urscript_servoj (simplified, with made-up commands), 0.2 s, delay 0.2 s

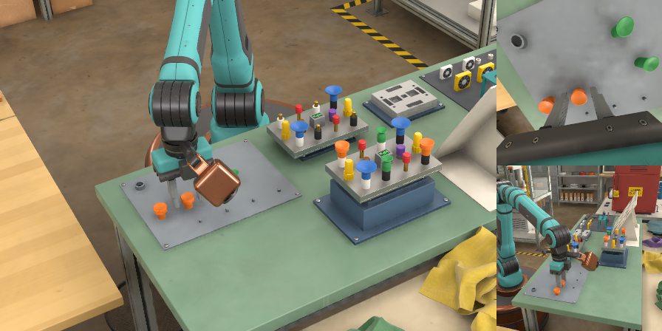R joints 12 14 92 0 75 -30, 772 -157 24, 0 0 -100, -30 96 0, 42. Camera 2078 -114 1068, -80 5 -60, 11 99 -6
servoj([0.2172, 0.2390, 1.5988, 0.0012, 1.3023, -0.5172])
rq_move(159)

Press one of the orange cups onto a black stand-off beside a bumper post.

servoj([0.2177, 0.2386, 1.5934, 0.0017, 1.3095, -0.5178])
rq_move(219)
